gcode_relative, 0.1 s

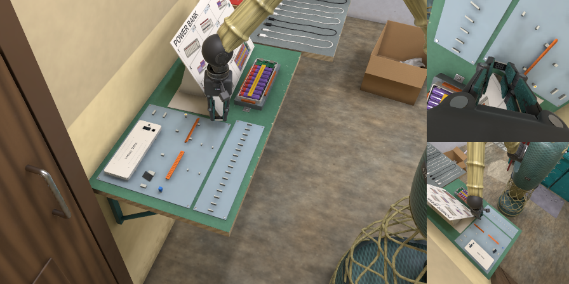R 744 -252 51, 1 0 -100, 100 4 1, 25. Camera 650 665 926, 8 -67 -74, -100 -9 -3

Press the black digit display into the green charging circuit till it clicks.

G91 G1 X-8.5 Y-8.4 Z7.4 A0.0 B-0.1 C-0.7 S19.3
